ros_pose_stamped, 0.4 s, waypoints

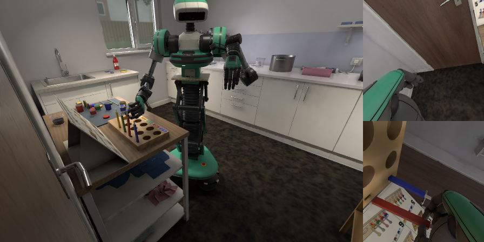R 632 -206 1000, 81 -53 -25, 55 84 -1, 3, tips 18 33 106, 18 58 108, 7 44 65, -10 42 58, -21 41 53. L 420 267 1128, 0 0 -100, -100 0 0, 96, tips 15 12 123, 21 -106 124, 4 -106 125, -13 -107 122, -28 -104 102. Base. Camera 1271 239 1347, -86 -22 -46, -23 97 -3
right_pose: {position: {x: 0.6319, y: -0.2058, z: 1.0005}, orientation: {x: 0.225, y: 0.758, z: -0.178, w: 0.586}}
right_gripper: {position: 0.0031}
right_thumb: {thumb_x: 0.0182, thumb_y: 0.0329, thumb_z: 0.1064}
right_index: {index_x: 0.0183, index_y: 0.0578, index_z: 0.1083}
right_middle: {middle_x: 0.0065, middle_y: 0.0442, middle_z: 0.0650}
right_ring: {ring_x: -0.0100, ring_y: 0.0421, ring_z: 0.0583}
right_little: {little_x: -0.0212, little_y: 0.0409, little_z: 0.0529}
left_pose: {position: {x: 0.4196, y: 0.2670, z: 1.1278}, orientation: {x: 0.707, y: -0.707, z: 0.001, w: 0.002}}
left_gripper: {position: 0.0960}
left_thumb: {thumb_x: 0.0150, thumb_y: 0.0120, thumb_z: 0.1231}
left_index: {index_x: 0.0211, index_y: -0.1057, index_z: 0.1242}
left_middle: {middle_x: 0.0040, middle_y: -0.1062, middle_z: 0.1253}
left_ring: {ring_x: -0.0126, ring_y: -0.1069, ring_z: 0.1215}
left_little: {little_x: -0.0282, little_y: -0.1044, little_z: 0.1022}
base: {forward: 0.0000, left: 0.0000, turn_left: 0.000}

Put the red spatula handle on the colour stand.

right_pose: {position: {x: 0.6312, y: -0.2100, z: 0.9959}, orientation: {x: 0.248, y: 0.782, z: -0.183, w: 0.542}}
right_gripper: {position: 0.0000}
right_thumb: {thumb_x: 0.0180, thumb_y: 0.0342, thumb_z: 0.1053}
right_index: {index_x: 0.0193, index_y: 0.0533, index_z: 0.1062}
right_middle: {middle_x: 0.0065, middle_y: 0.0442, middle_z: 0.0651}
right_ring: {ring_x: -0.0101, ring_y: 0.0420, ring_z: 0.0583}
right_little: {little_x: -0.0208, little_y: 0.0409, little_z: 0.0531}
left_pose: {position: {x: 0.4197, y: 0.2669, z: 1.1281}, orientation: {x: 0.707, y: -0.707, z: 0.001, w: 0.002}}
base: {forward: 0.0001, left: -0.0001, turn_left: 0.000}
